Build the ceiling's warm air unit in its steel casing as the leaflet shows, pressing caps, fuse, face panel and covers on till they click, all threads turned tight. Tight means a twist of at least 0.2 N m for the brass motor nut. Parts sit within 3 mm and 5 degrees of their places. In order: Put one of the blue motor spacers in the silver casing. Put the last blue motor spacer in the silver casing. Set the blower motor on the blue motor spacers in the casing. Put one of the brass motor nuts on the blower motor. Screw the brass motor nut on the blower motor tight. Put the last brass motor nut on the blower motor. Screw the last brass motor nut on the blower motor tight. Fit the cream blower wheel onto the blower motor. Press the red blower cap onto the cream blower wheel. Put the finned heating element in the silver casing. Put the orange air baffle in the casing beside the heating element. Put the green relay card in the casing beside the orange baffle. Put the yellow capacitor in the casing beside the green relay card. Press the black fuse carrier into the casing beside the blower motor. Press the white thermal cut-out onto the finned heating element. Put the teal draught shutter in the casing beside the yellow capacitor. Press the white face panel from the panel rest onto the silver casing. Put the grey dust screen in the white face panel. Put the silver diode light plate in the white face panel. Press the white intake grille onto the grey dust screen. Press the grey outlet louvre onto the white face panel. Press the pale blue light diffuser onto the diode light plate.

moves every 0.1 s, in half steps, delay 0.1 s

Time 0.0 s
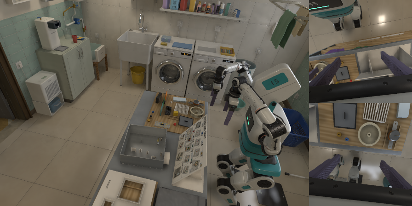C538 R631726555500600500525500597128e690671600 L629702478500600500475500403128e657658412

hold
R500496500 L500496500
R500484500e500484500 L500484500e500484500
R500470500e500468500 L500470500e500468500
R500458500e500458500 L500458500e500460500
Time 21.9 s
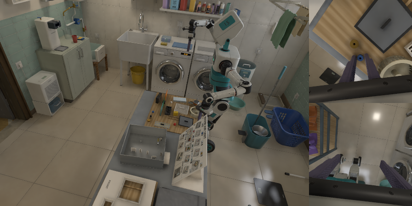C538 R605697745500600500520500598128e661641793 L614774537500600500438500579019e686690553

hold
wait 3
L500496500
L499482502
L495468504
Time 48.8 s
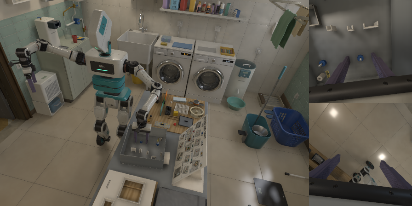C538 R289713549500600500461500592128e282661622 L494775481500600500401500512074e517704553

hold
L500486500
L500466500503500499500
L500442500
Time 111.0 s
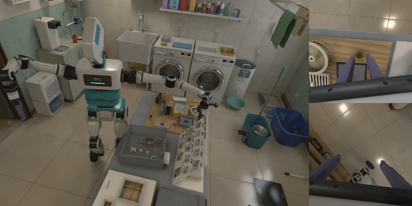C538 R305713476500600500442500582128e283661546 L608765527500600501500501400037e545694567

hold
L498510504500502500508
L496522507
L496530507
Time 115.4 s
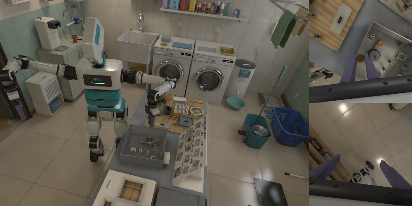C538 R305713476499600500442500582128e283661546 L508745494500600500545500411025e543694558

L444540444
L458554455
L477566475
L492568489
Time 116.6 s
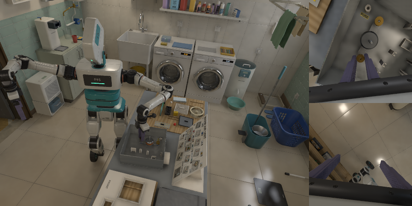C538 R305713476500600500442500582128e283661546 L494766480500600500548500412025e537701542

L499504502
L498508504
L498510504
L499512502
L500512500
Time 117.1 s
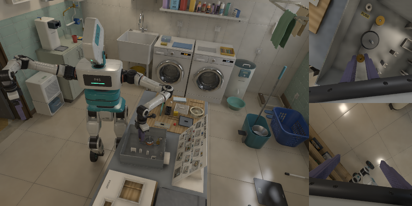C538 R305713476500600500442500582128e283661546 L494767481500600500548500412025e537702542

L500512500
L500510500
L500510500
L500506500
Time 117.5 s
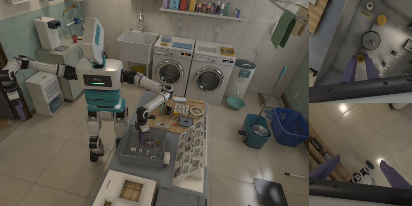C538 R305713476500600500442500582128e283661546 L494770481500600500548500412025e537702542

L500502500
hold
hold
L500502500500530500500
L500502500500562500500
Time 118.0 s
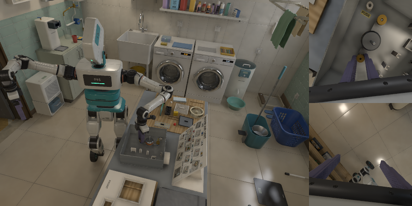C538 R305713476500600500442500582128e283661546 L494770481500600500546500411025e537702542

L500502500500586500500
L500502500500604500500
L500502500500612500500e502490501
L500502500500612500500
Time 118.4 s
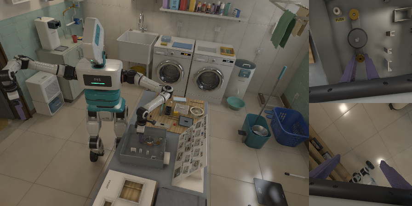C538 R305713476500600500442500582128e283661546 L494770481500600500478500402025e537703542

L500502500500612500500
L500502500500612500500
L500502500500612500500
L500502500500614500500
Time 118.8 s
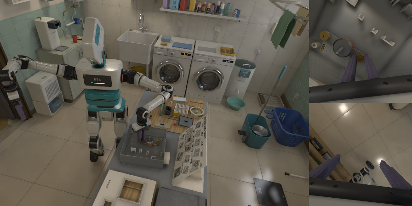C538 R305713476500600500442500582128e283661546 L494770481500600500408500461025e537701542

L500502500500614500500
L498502499500612500500
L498502499500612500500
L498502499500612500500
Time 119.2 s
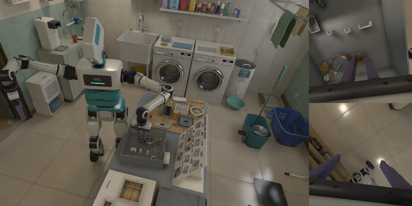C538 R305713476500600500442500582128e283661546 L494770481500600500406500535025e537702542

L498502499500612500500e502492501
L498502499500614500500
L498502499500614500500
L498502499500612500500
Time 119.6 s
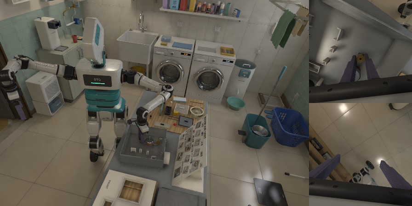C538 R305713476500600500442500582128e283661546 L494770481500600500465500594025e537701542

L498502499500612500500
L498502499500612500500
L500502500500612500500
L500502500500614500500
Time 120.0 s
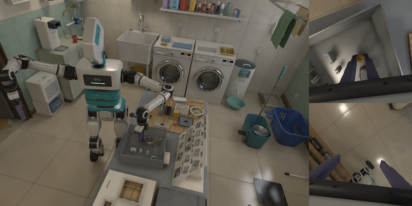C538 R305713476500600500442500582128e283661546 L494770481500600500547500588025e537701542

L500502500500614500500e499492497
L500502500500612500500
L500502500500612500500
L500502500501608498500
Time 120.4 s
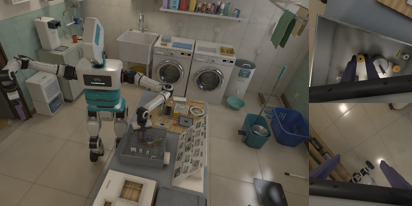C538 R305713476500600500442500582128e283661546 L494771481500600500598500522025e537700542

L500502500500590500500
L500502500500566500500
L500502500500536500500
hold
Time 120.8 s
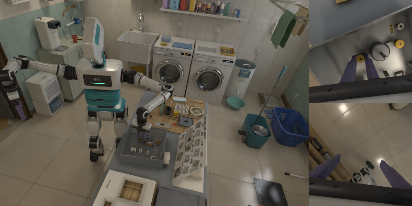C538 R305713476500600500442500582128e283661546 L494771481500600500593500463025e537700542

hold
L500502500500500500510
L500502500500500500508
hold
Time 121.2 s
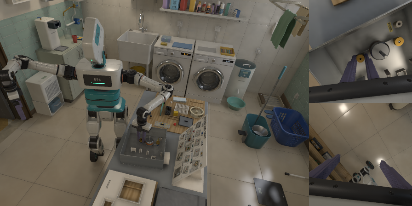C538 R305713476500600500442500582128e283661546 L494771481500600500592500460025e537700542

hold
hold
hold
hold
hold
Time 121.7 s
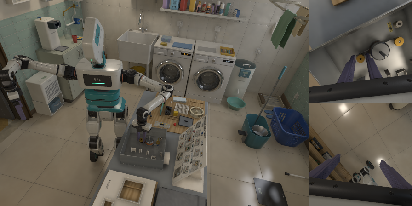C538 R305713476500600500442500582128e283661546 L494771481500600500592500460033e537700542

L500500500500494500500
L500500500500470500500
L500500500500440500500
L500498500500412500500
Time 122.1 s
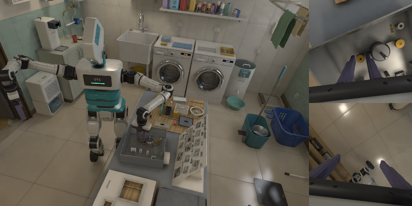C538 R305713476500600500442500582128e283661546 L494771481500600500595500470033e537700542

L500498500500394500500
L500500500500388500500e499494497
L500502500500386500500
L500500500500386500500
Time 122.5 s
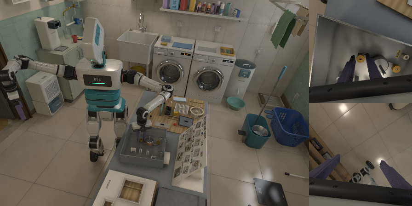C538 R305713476500600500442500582128e283661546 L494771481500600500591500542033e537700542

L500500500500386500500
L500500500500384500500
L500500500500384500500
L500500500500386500500
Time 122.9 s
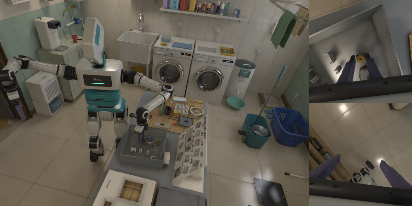C538 R305713476500600500442500582128e283661546 L494771481500600500525500597033e537701542

L500500500500386500500
L500500500500386500500e500498500
L500500500498386499500
L498500499498386499500
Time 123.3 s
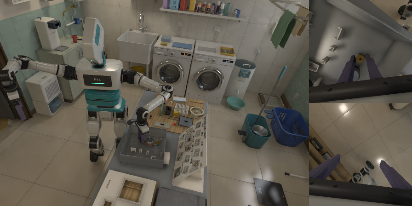C538 R305712476500600500442500582128e283661546 L494771481500600500443500582033e537701542

L500500500500386500500
L500500500499384502500
L500500500500384500500e502494501
L500500500500386500500
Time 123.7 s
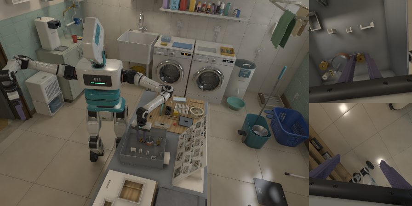C538 R305713476500600500442500582128e283661546 L494771481500600500400500498033e537701542

L499500497500386500500
L500500500500386500500
L500500500500386500500
L500500500500386500500
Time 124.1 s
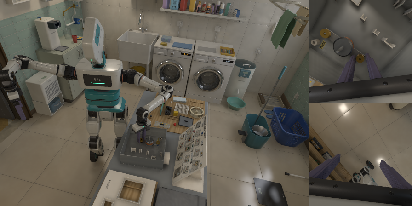C538 R305713476500600500442500582128e283661546 L494771481500600500429500429033e537702542

L500500500500386500500
L500500500500386500500
L500500500501388498500
L501500503501408498500e499496497
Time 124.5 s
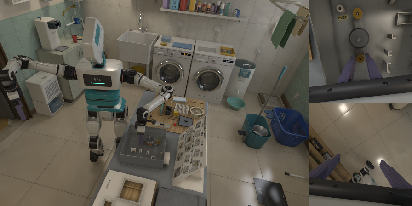C538 R305713476500600500442500582128e283661546 L494771481500600499508499400033e537703542

L500500500500434500500
L500500500500464500500
L500500500500488500500
hold
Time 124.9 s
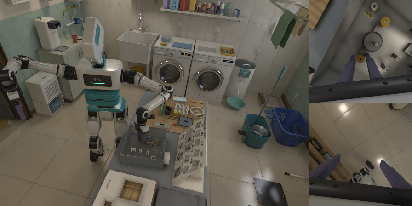C538 R305713476500600500442500582128e283661546 L494771481500600500557500418033e537702542

L500500500
L500500500500500500467
hold
hold
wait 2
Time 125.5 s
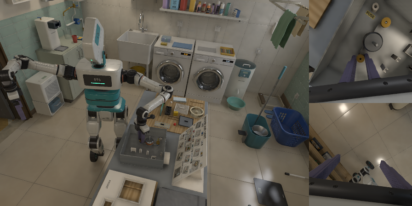C538 R305713476500600500442500582128e283661546 L494771481500600500557500418025e537702542

hold
L500500500500506500500
L500500500500530500500
L500500500500560500500
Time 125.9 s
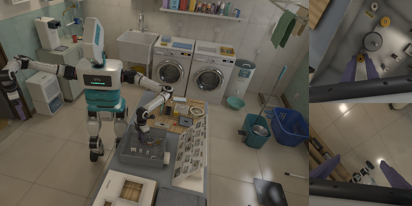C538 R305713476500600500442500582128e283661546 L494771481500600500553500415025e537702542

L500500500500586500500
L500500500500604500500
L500500500500614500500
L500500500500616500500
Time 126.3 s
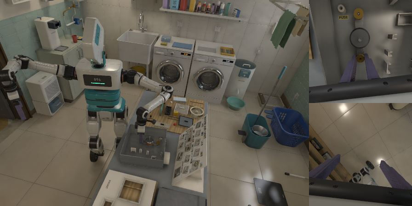C538 R305713476500600500442500582128e283661546 L494771481500600500488500401025e537702542

L501500498500614500500e499492497
L499500497500614500500
L499500497500614500500
L499500497500616500500
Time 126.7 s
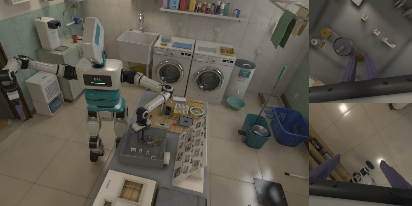C538 R305712476500600500442500582128e283661546 L494771481500600499416500446025e537701542

L498500499501616498500
L498500499501614498500
L498500499500614500500
L498500499500616500500e499494497
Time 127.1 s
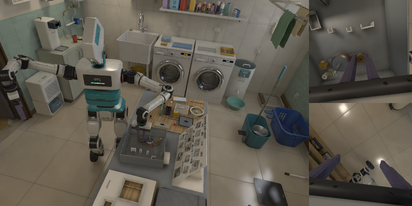C538 R305713476500600500442500582128e283661546 L494771481500600500404500529025e537702542

L498500499500616500500
L498500499500614500500
L498500499500614500500
L498500499500616500500
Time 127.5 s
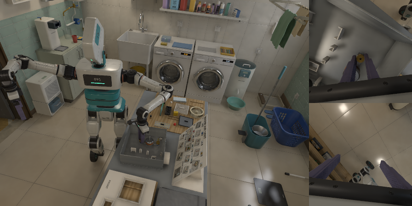C538 R305713476500600500442500582128e283661546 L494771481500600500461500592025e537701542

L498500499500616500500
L498500499500614500500
L497500501500614500500e499494497
L497500501500616500500
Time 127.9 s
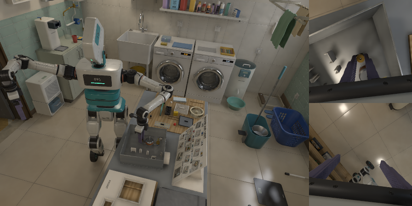C538 R305713476500600500442500582128e283661546 L494771481500600500555500584025e537701542

L497500501500616500500
L497500501500614500500
L497500501500614500500
L499500502500612500500
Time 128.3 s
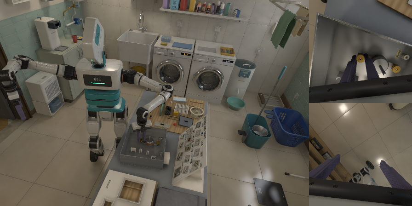C538 R305713476500600500442500582128e283661546 L494771481500600500597500523025e537700542

L499500502500592500500e499492497
L499500502500568500500
L500500500500536500500
L500500500500512500500
